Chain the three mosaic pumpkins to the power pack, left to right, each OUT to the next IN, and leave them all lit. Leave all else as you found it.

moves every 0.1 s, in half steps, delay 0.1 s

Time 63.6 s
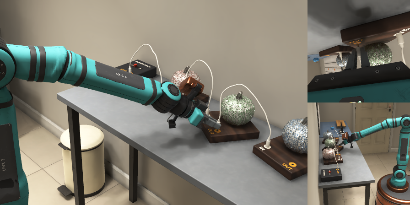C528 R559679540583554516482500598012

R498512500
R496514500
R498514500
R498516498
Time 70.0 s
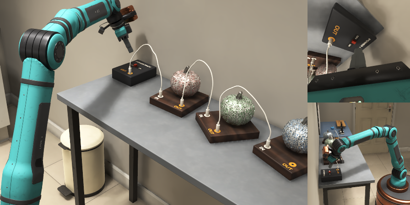C528 R477663672542591504490500599000

hold
hold
R499518498501500504500
R497542499500500508500
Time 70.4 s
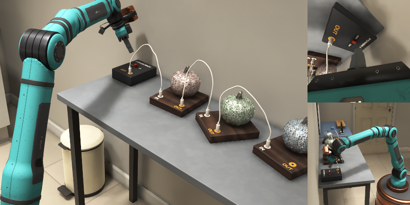C528 R477663672542591504490500599000

R498564501500500513500
R498568501498500513500
R499556498499500511500
R502542493
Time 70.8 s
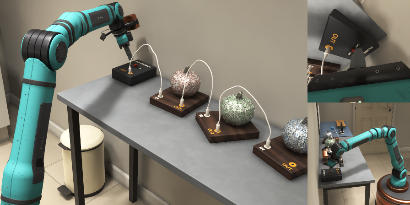C528 R477674672536593503490500600000

R506522489
R511508485
R515498483
R517496483
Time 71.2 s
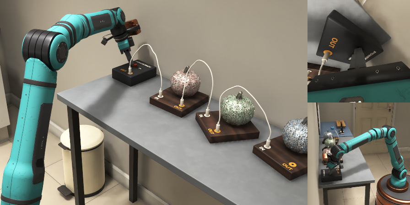C528 R478679671534594503490500600000

R515496483
R515496483
hold
hold
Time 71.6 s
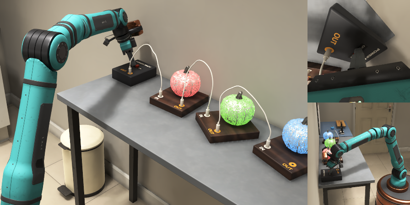C528 R480679668534594504490500599000

hold
R493472505500500494500
R482446515500500489540
R476406522499500487540
R473388518500500489540
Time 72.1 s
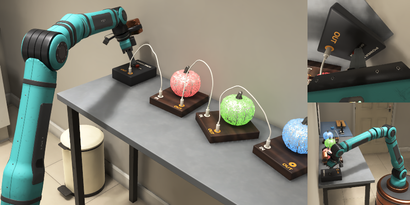C528 R479675669536593504490500599008

R472384493501502491540
R462394462502504493540
R447422427501508491540
R432452404501510489522
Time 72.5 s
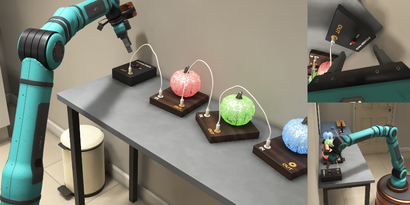C528 R474657670542591504491500600088

R424476392500510487500
R420482389500510487500
R420484389500510487500
R421482391501510489500
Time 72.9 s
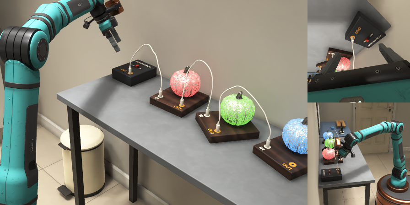C528 R462650653548588502496500600110

R420482389499510490500
R423482393499510490500
R432484405499510490500
R446488423499508492500
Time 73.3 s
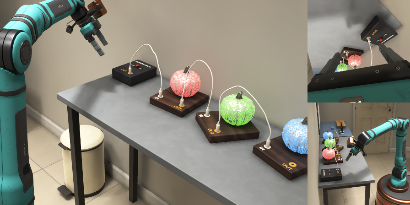C528 R448648634554584499502500600110

R468492452
R485496476
hold
hold
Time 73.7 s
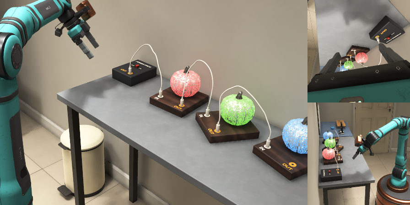C528 R441646624558582497506500600110

hold
R499496498
hold
hold
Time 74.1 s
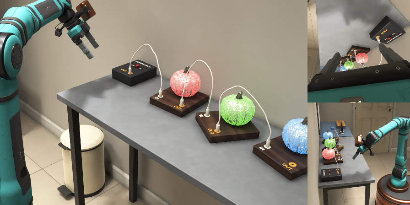C528 R441646624557582497506500600110

hold
hold
hold
hold
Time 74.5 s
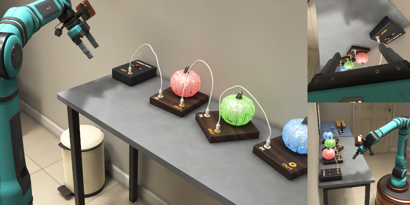C528 R440646624557582497506500600110

done
